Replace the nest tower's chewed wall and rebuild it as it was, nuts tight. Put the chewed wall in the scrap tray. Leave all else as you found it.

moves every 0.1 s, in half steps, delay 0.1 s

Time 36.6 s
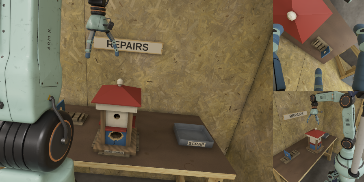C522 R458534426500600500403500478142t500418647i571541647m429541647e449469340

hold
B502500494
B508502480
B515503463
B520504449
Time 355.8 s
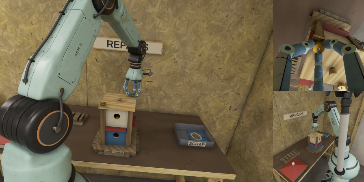C522 R500590451500600501478501402020t500482647i515509647m484509646e465486383

R498500499500512500500t500499500i501500500m499500500
R500500500500470500500t500497500i503501500m498501500
R500500500500420500500t500496500i504503500m496502500
R500500500498398499500t500494500i505503500m494503500
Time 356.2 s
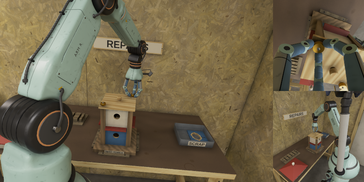C522 R500590451500600501492501400025t500480647i518510647m482510646e465486383

R500500500498396499500t500496500i503502500m496502500
R500500500500394500500m499501500
R500500500500392500500
R500500500500394500500
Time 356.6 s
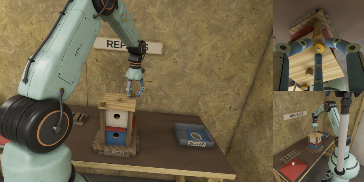C522 R500590451500600500566500425034t500475647i521512647m478512646e465486383

R500500500500396500500
R500500500500394500500
R500500500500394500500
R500500500500394500500
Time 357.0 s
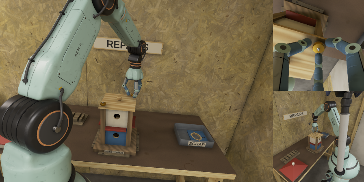C522 R500590451500600500600500505033t500475647i521512647m479512646e465486383

R500500500498392499500
R500500500498394499500
R500500500500394500500
R500500500500394500500
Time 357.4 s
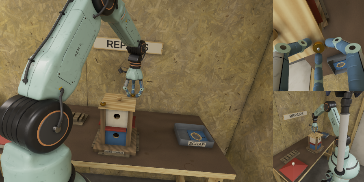C522 R500590451500600500565500576033t500475647i521512647m479512646e465486383

R500500500500394500500
R500500500498394499500
R500500500498394499500
R500500500500396500500
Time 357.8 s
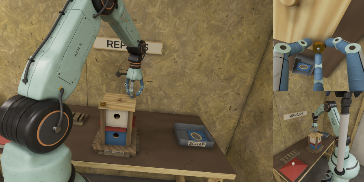C522 R500590451501600500499500600033t500475647i521512647m479512646e465486383

R500500500500394500500
R500500500500394500500
R500500500500394500500
R500500500498396499500
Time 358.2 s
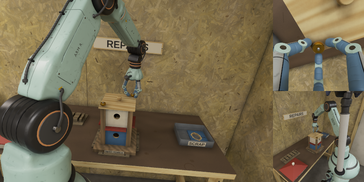C522 R500590451500600500427500569033t500475647i521512647m479512646e465486382

R500500500498396499500
R500500500500396500500
R500500500500402500500
R500500500500438500500
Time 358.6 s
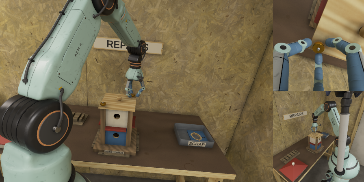C522 R500590451500600500400500497033t500475647i521512647m479512646e465486383

R500500500500478500500
hold
hold
R500500500500472500500t500506499i495497499m504498500
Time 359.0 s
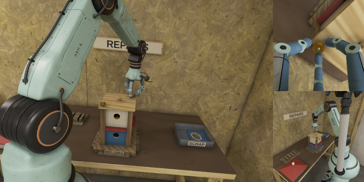C522 R500590451500600500402500478033t500475647i521512647m479512646e465486383

R500500500500448500500
R500498500500454500500t500506500i495497500m504498500
R500498500500476500500t500505500i496498500m504497500
R499500502500528500500t500499500i499499500m504497500
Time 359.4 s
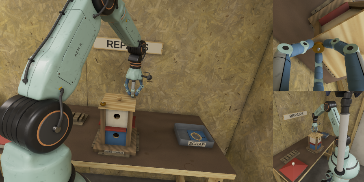C522 R500590451500600500413500451024t500480647i517510647m482510647e465486383

R499500502500578500500t500504498i495497498m505497498
R500500500500602500500t500512494i485492492m513492492
R500500500500606500500t500519491i477488486m520488487
R500500500500606500500t500519490i476487484m521487485
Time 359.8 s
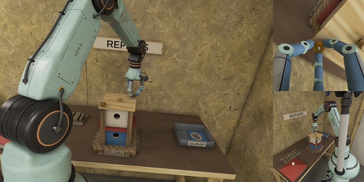C522 R500590451500600500400500506020t500482646i516509646m485509646e465486383

R500500500500606500500m521487486
R500498500500604500500
R500498500500606500500i477488485
R500498500502606501500
